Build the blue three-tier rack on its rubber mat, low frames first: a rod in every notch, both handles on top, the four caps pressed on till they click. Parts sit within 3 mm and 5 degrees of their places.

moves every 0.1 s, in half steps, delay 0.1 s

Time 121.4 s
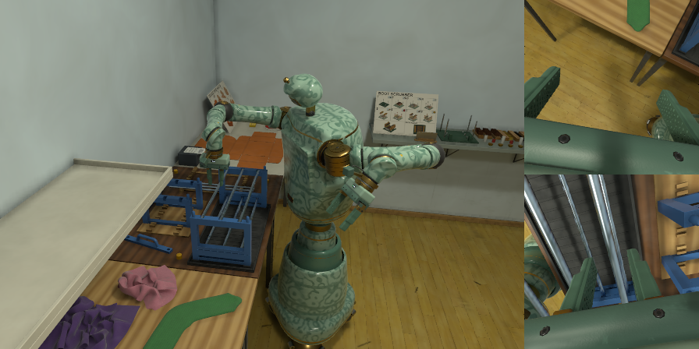C527 R456689601501600500401501516036e459636673 L558664498442578478484515598110e646633555

hold
hold
hold
B502503505
B506513518
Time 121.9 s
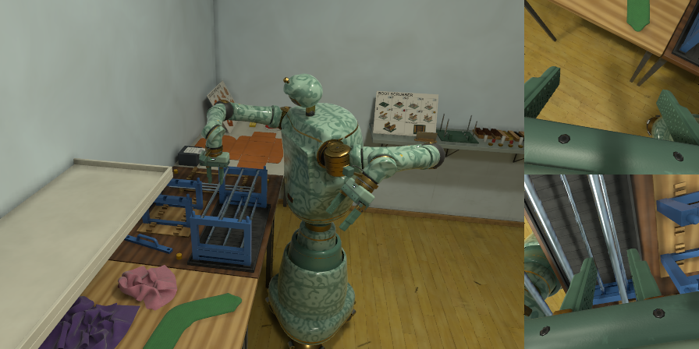C527 R456687601501600500401501516036e459634673 L558664498442578478484515598110e646633555

B510527536
B513537550
B514540554
B513538551
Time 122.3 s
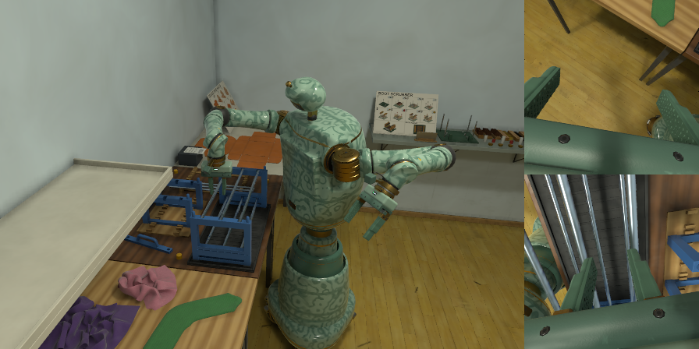C527 R462687574501600501400501505036e457634651 L575664484445578472473515595110e654633551

B510528538
R500498504498500501500 B506514520
hold
hold
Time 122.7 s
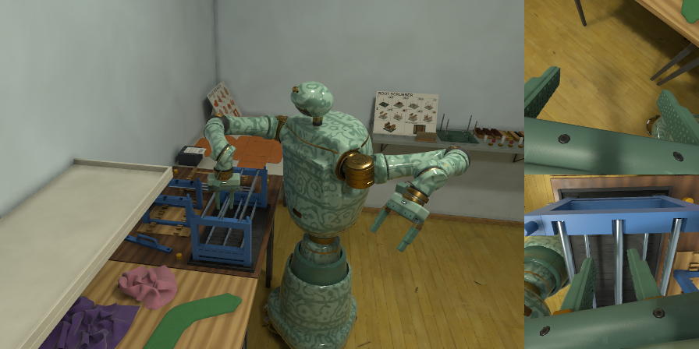C527 R469687554500600501400500495036e457634626 L590664474447578467465515592110e664633549

hold
hold
hold
hold
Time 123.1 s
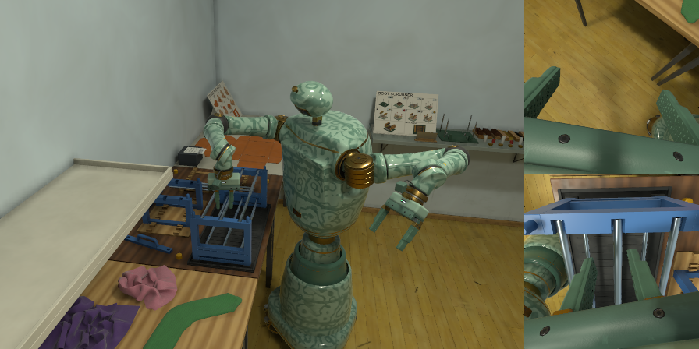C527 R469687554500600500400500495036e457634625 L589664475447578467465515592110e664633549

R495498507500504500500
R488498511500510500500
R478500519500518500500
R469500526500524500500
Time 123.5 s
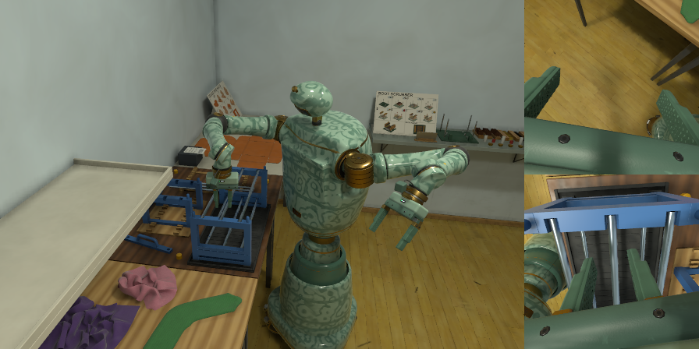C527 R467687556500600500400500501036e456634627 L589664475447578467465515592110e664633549

R459498534500530500500
R453498540500534500500
R452500541500536500500
R450500542501538502500
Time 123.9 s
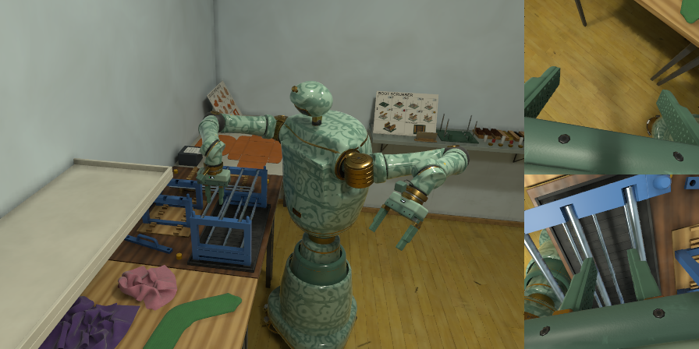C527 R458687563501600500403501523036e453635634 L589664475447578467465515592110e664633549

R450500542501538502500
R452500541500536500500
R452502541500536500500
R450504542501538502500
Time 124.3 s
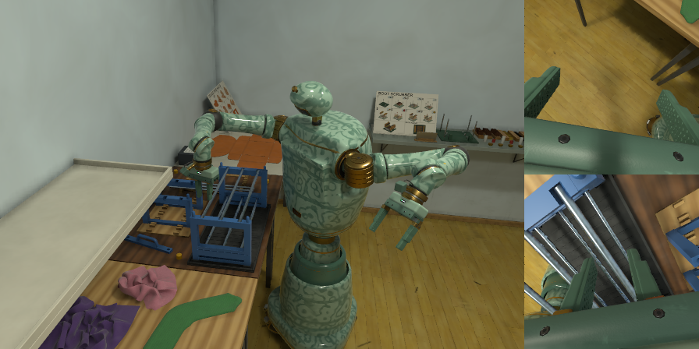C527 R447687572501600500413501549036e450636643 L589664475447578467465515592110e664633549

R450506542501538502500
R452508541500536500500
R451510543500538500500
R451512543500538500500
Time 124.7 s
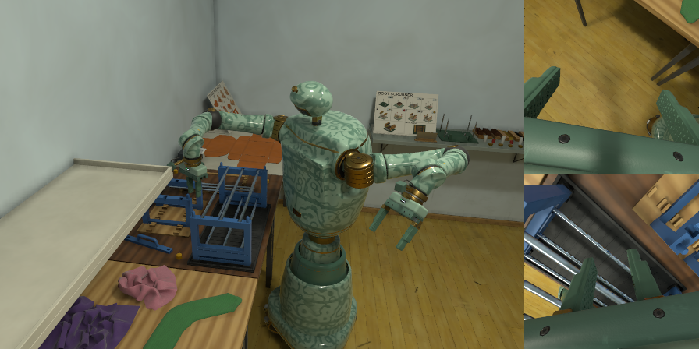C527 R436689581500600500430500571036e448638651 L589664475447578467465515592110e664633549

R452512541500536500500
R452514541501536502500
R450516542501538502500
R452516541500538500500
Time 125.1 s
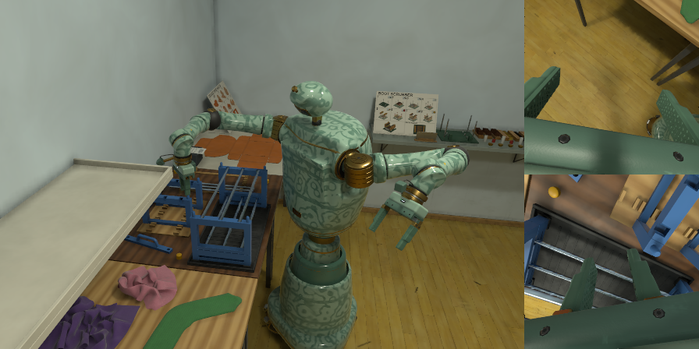C527 R426692590500600500453500588036e447640658 L589664475447578467465515592110e664633549

R452516541500536500500
R452518541501536502500
R450518542501538502500
R450520542500536500500
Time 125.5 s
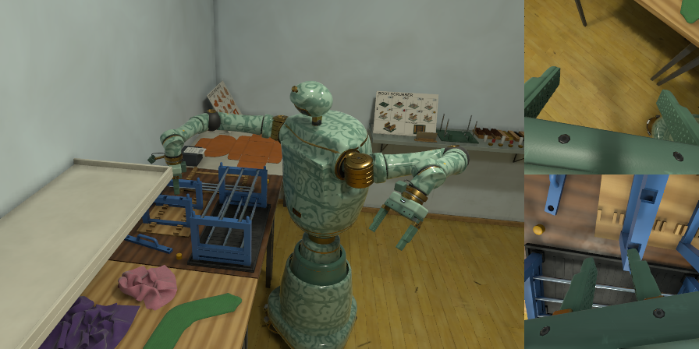C527 R415696598500600500479500598036e447643663 L589664475447578467465515592110e664633549

R452520541500536500500
R454522537499534503500
R461524533499530503500
R469522526500524500500
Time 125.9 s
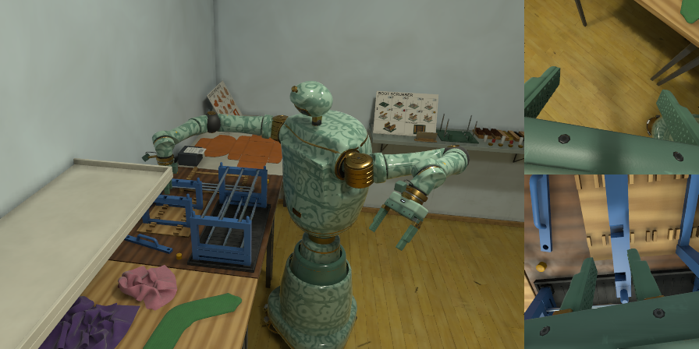C527 R405701607500600499505501600036e447646666 L589664475447578467465515592110e664633549

R480518518500516500500
R489516509500508500500
R496508505501504502500
hold
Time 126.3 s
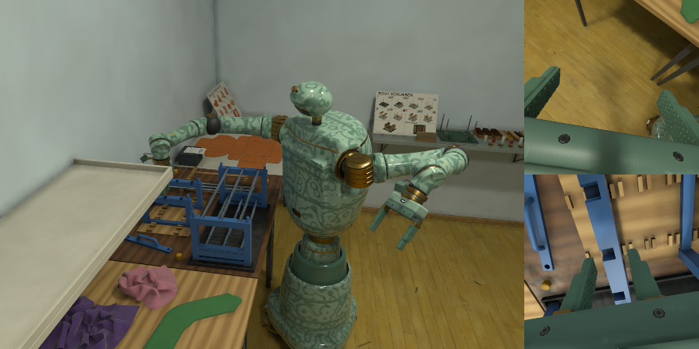C527 R401705610500600499515501599036e447648666 L589664475447578467465515592110e664633549

R501500502500500500500
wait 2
R500498500
hold
R500502500
